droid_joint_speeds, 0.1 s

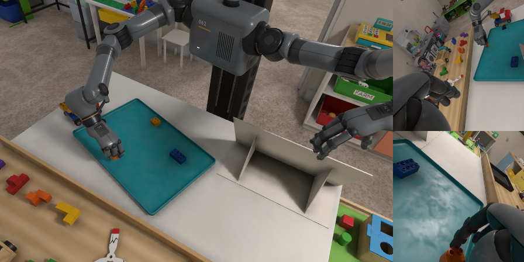R joints 66 37 -59 68 103 -63 -52, 657 -50 823, 0 3 -100, 9 100 3, 12, tips 15 26 123, 25 67 125, 6 44 66, -13 41 58. L joints 41 99 -7 68 122 -104 -51, 462 560 1161, 0 0 -100, -62 78 0, 96, tips 17 13 122, 29 -106 123, 6 -107 125, -18 -107 121. Torso joints 579. Base. Camera 1008 502 1607, -59 -36 -72, -59 80 8

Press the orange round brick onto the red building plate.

[0.12, 0.08, -0.12, 0.04, 0.14, 0.03, 0.02, 1.00, 0.000, 0.000, 0.000, 0.000, 0.011, 0.005, 0.000, 0.000, 0.000, 0.000, 0.000, 0.000, 0.01, 0.00, 0.00, 0.00, -0.01, -0.01, 0.00, 0.00, 0.000, 0.000, 0.000, 0.000, 0.000, 0.000, 0.000, 0.000, 0.000, 0.000, 0.000, 0.000, -0.002, 0.000, 0.000, 0.00]
